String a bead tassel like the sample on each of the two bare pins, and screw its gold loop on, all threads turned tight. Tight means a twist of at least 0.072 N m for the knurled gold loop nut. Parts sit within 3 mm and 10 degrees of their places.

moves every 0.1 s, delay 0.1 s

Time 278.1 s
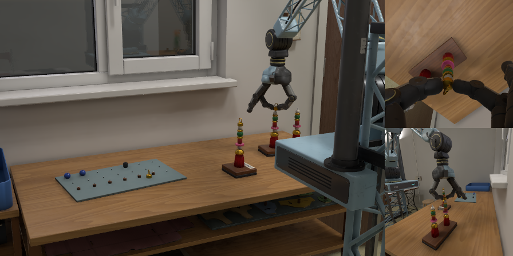C516 R585620732500600500409500541013t500479657i530597676m500516659r470607671e613484642

Rt500503499m500496499r500501500
Rt500499500m500499500
R500501500m500501500
hold
Rt500499500m500501499r500499501
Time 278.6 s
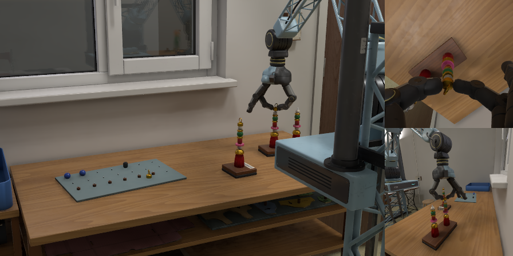C516 R585621732500600500409500541015t500478657i530597676m500517660r470607671e613484642

Rt500498500m500501500r500498502
Rt500494501i500502499m500506500r500501500
Rt500492500i500515492m500509500r500509493
Rt500495500i500520488r500509494
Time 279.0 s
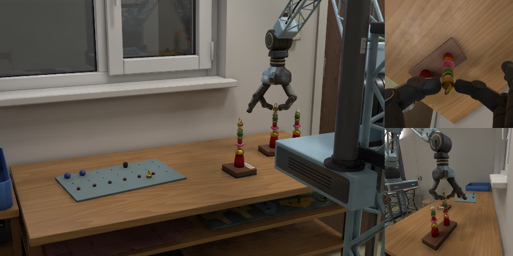C516 R585621732500600500409500541022t500475658i530598675m500520660r470607671e613484642

Rt500498500i500519487m500504500r500514489
Ri500511491
Ri500509492r500510492
hold
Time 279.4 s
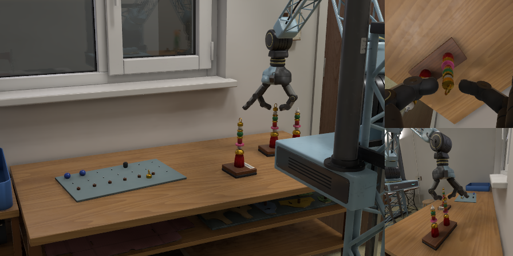C516 R585621732500600500409500541031t500472657i530615665m500526660r470620661e613484642

Rr500503497
Ri500507494
Ri500507494r500503497
Ri500507494
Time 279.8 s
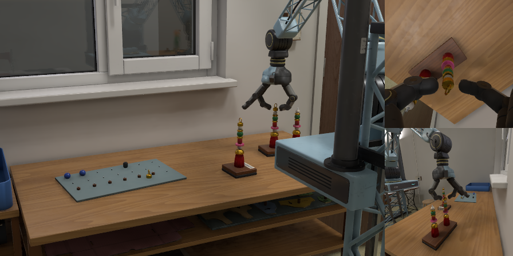C516 R585621732500600500409500541031t500472658i530618663m500526660r470621660e613484642

hold
Ri500505496
R500495499
R500486499i500501499
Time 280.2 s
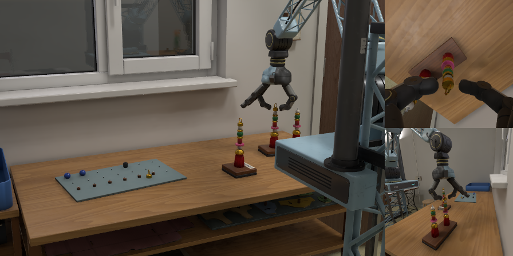C516 R585620732500600500409500541031t500472658i530624658m500526660r470622659e613484642

R500476500
R499470499
R493471496500501500500
R483476490500502500500
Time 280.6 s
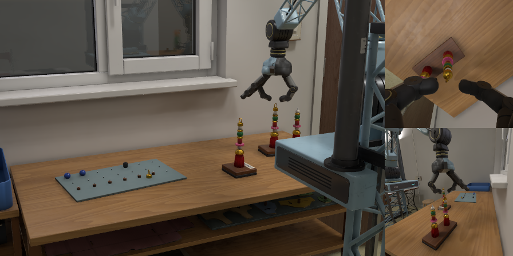C516 R584610731500600500409500541031t500472658i530625657m500526660r470622659e614481638

R471483482500503500500
R462490476500504499500
R456497472499504499500
R453502471499504500500
